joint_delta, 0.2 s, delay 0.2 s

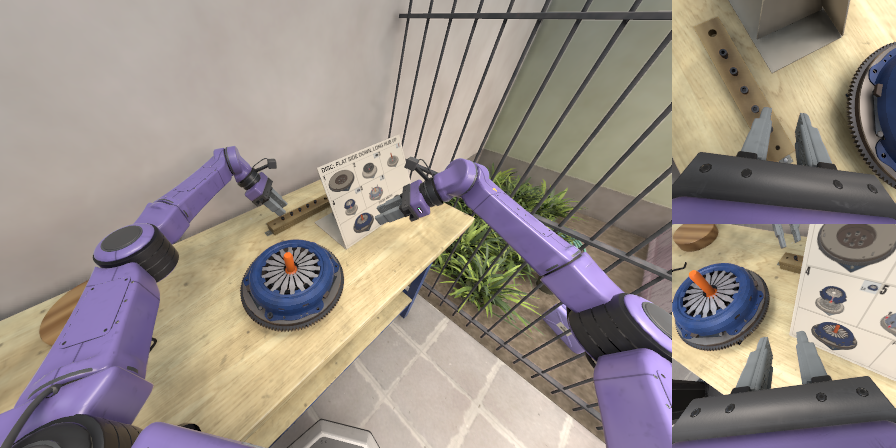R joints 82 30 110 72 93 81 -74, 615 -21 1029, 5 76 -64, 100 -6 0, 32. L joints 89 38 94 40 90 99 -108, 679 307 951, 14 -55 -83, -98 -22 -2, 32. Torso joints 705. Base. Camera 132 16 1426, 72 14 -68, 19 -98 0

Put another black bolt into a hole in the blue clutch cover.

R500500500500500500499500 L469476518454514431583500 B500500500
